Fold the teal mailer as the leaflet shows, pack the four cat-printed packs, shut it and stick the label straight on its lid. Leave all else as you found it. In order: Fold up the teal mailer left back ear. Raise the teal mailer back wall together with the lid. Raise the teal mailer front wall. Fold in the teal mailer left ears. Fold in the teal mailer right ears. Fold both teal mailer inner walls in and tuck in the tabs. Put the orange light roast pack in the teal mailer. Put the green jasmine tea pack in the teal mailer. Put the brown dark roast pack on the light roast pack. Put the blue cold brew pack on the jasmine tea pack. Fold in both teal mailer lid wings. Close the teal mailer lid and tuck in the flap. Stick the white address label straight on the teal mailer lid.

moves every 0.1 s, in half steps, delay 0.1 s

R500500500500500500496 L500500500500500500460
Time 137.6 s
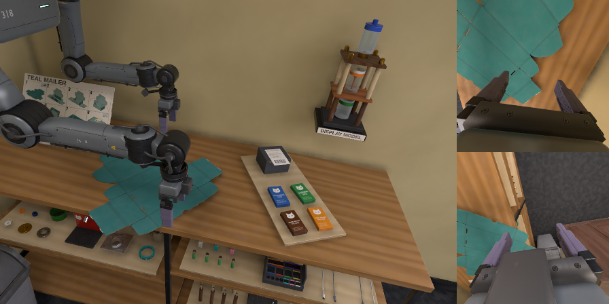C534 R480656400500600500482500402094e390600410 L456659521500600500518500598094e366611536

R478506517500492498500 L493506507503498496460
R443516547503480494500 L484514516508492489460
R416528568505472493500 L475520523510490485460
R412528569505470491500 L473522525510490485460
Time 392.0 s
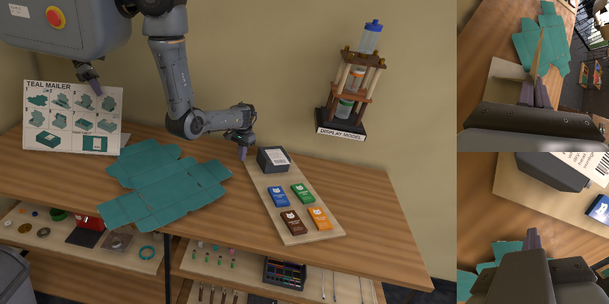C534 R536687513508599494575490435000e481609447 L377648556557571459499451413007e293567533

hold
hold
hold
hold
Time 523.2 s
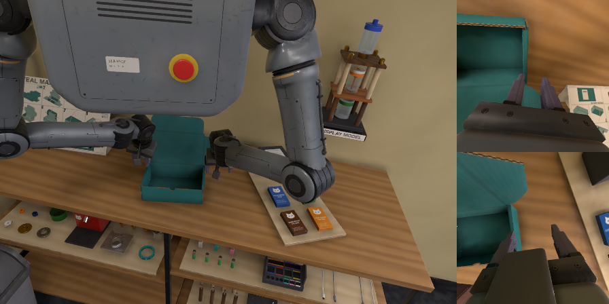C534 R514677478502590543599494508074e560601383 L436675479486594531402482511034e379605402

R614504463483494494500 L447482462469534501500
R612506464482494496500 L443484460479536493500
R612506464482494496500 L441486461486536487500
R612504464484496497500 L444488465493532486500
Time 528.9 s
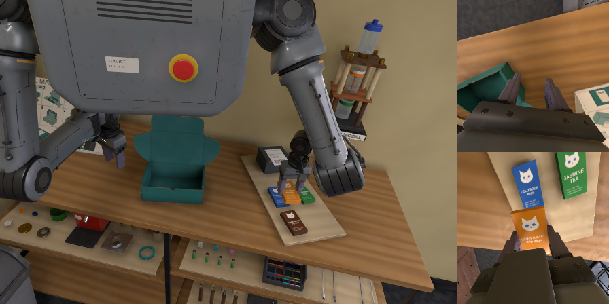C534 R572678455500600500599500516056e573595381 L418669465500600509416495555050e405608372

R375502526502504501500
R375504526501504503500e425536518
R377504527499504502500e422534521
R375504526500504500500e439526522
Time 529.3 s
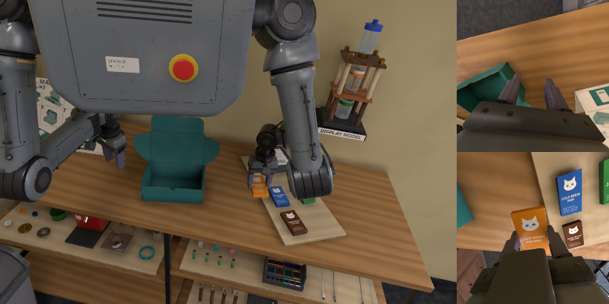C534 R544679461500600500599500512056e559602385 L418669465500600509416495555050e405608372

R376502524500504500500e460518525
R378502525
R377502527499504502500
R377502527
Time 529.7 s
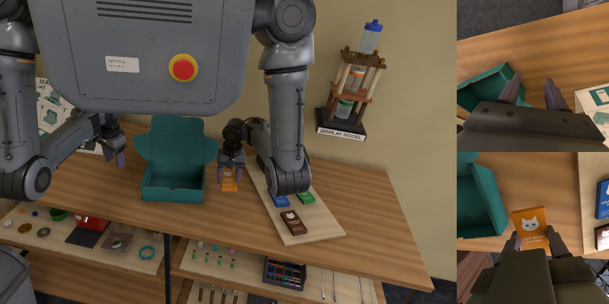C534 R517679466500600500600500510056e549607391 L418669465500600509416495555050e405608372

R376504524502504501500
R376504524502504501500
R378502525500504500500
R375502526500504500500
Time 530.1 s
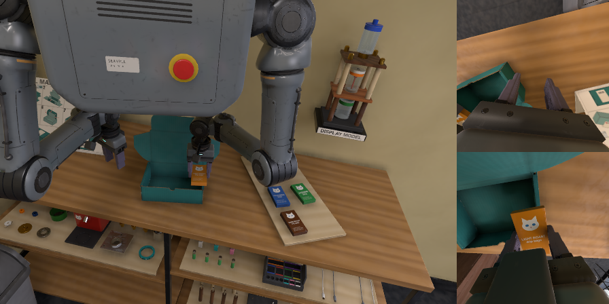C534 R489680472500600500600500507056e542610404 L418669465500600509416495555050e405608372

R375502526499504502500
R383502525501504503500
R403500519502504501500
R432500513
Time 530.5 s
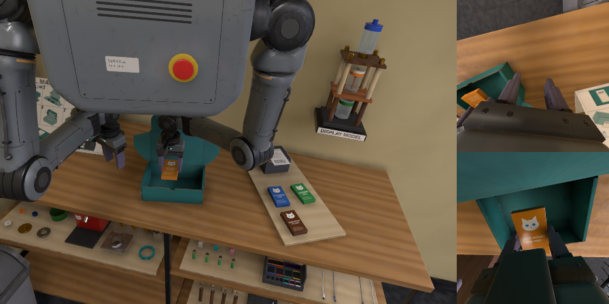C534 R462681477500600500600500503056e529610419 L418669465500600509416495555050e405608372

R466500506
R490500502
hold
hold
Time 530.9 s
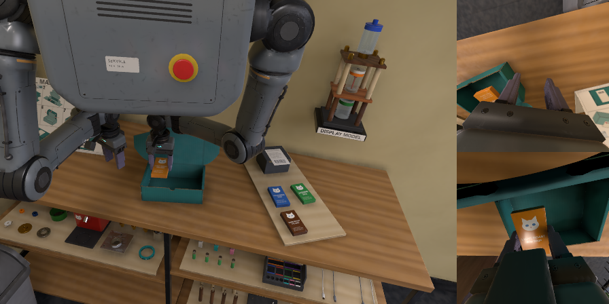C534 R456681478500600500600500503056e524609425 L418669465500600509416495555050e405608372

R500536500e505496522
R500572500e506492540
R502582501e499492539
R500578500
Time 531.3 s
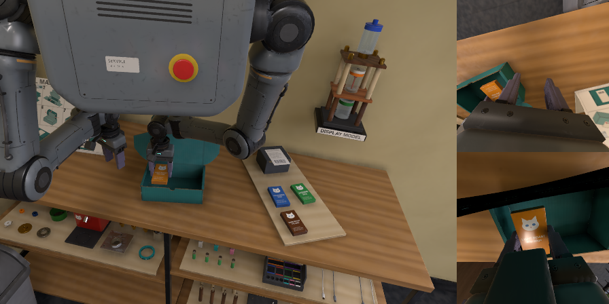C534 R456691478500600500600500503056e524608429 L418669465500600509416495555050e405608372

R503562499
R502540501
R500524500
R498516499500500500511
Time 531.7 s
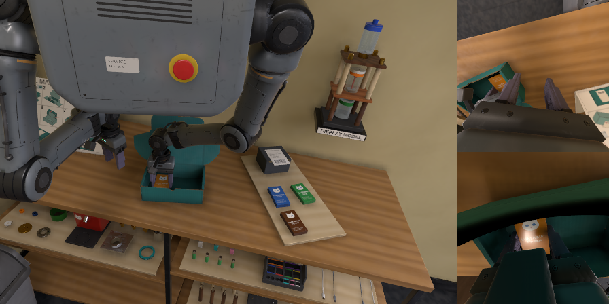C534 R456703478500600500600500503056e522607435 L418669465500600509416495555050e405608372

hold
hold
hold
hold
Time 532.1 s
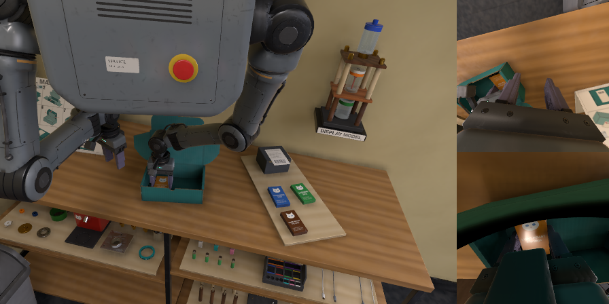C534 R456705478500600500600500503058e521606435 L418669465500600509416495555050e405608372

hold
R500498500
R500486500
R500468500
